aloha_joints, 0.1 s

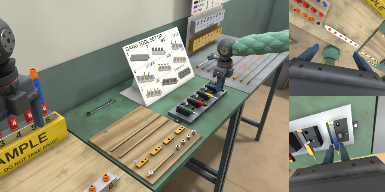R joints 52 108 -70 98 -81 71 8, 440 -887 918, 0 0 -100, -30 -95 0, 20. L joints 107 28 -88 98 -74 98 -109, 744 5 1207, 0 0 -100, 0 -100 0, 110. Torso joints 642. Camera 350 267 1559, 33 -78 -53, -92 -40 0
[1.874, 0.494, -1.532, 1.709, -1.284, 1.708, -1.900, 1.00, 0.899, 1.893, -1.228, 1.717, -1.413, 1.240, 0.142, 0.18, 0.642]

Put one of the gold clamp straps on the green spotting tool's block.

[1.874, 0.494, -1.532, 1.710, -1.284, 1.708, -1.900, 1.00, 0.903, 1.905, -1.198, 1.720, -1.404, 1.273, 0.139, 0.18, 0.642]
